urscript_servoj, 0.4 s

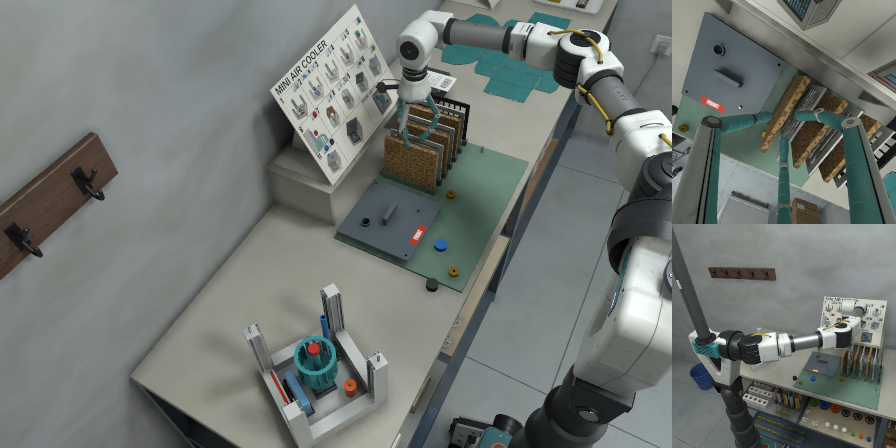R joints 87 61 -93 60 -89 85 -90, 593 -501 192, 0 0 -100, -2 -100 0, 43, tips 0 -28 199, 24 14 199, -24 14 199. Torso joints 493. Base. Camera 160 542 1217, 36 -52 -78, -87 -49 -7
servoj([1.5195, 1.0611, -1.6186, 1.0453, -1.5518, 1.4771, -1.5633])
rq_move(192)
set_thumb([0.000, -0.028, 0.199])
set_index([0.024, 0.014, 0.199])
set_middle([-0.024, 0.014, 0.199])
set_torso([0.493])
set_base([0.000, 0.000, 0.0000])

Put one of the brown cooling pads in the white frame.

servoj([1.4931, 1.0583, -1.6202, 1.0400, -1.5505, 1.4495, -1.5652])
rq_move(206)
set_thumb([0.000, -0.023, 0.199])
set_index([0.020, 0.012, 0.199])
set_middle([-0.020, 0.012, 0.199])
set_base([0.000, 0.000, -0.0001])
